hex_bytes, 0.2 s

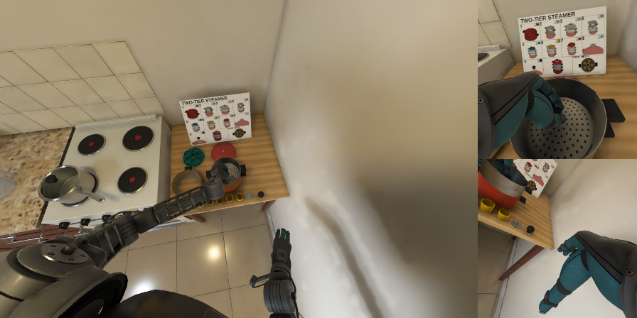R 165 763 -22, 20 98 8, 23 -13 96, 96, tips 15 -12 123, 21 106 124, 4 106 125, -13 107 122. L -69 828 342, 37 89 26, 49 5 -87, 8, tips 16 -34 124, 22 -55 125, 4 -59 125, -12 -53 121. Base. Head 25 63. Camera 1740, 0 89 45, 100 0 0

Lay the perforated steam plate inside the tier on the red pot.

80080080080080080000080080080080080080080080080080080080080B8047F9800800800EE27FD90A85980C78482D7F875D84B8007F2800800800800800800
